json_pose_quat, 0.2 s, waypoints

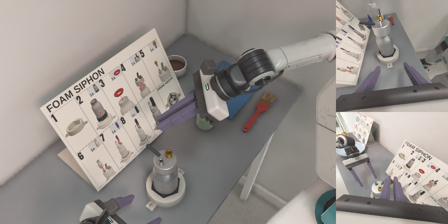R 487 45 250, 41 63 -66, 84 -54 1, 11. L 403 178 64, 16 -71 -69, -98 -22 0, 86. Base. Camera 77 333 909, 51 -37 -78, -60 -80 -1
{"right": {"position": [0.487, 0.045, 0.250], "rotation": [0.196, -0.797, -0.440, -0.365], "gripper": 0.011}, "left": {"position": [0.403, 0.178, 0.064], "rotation": [0.247, 0.719, -0.574, 0.306], "gripper": 0.086}, "base": [0.000, 0.000, 0.000]}

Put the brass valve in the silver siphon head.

{"right": {"position": [0.452, 0.076, 0.243], "rotation": [0.190, -0.806, -0.416, -0.375], "gripper": 0.000}, "base": [-0.001, 0.000, 0.000]}
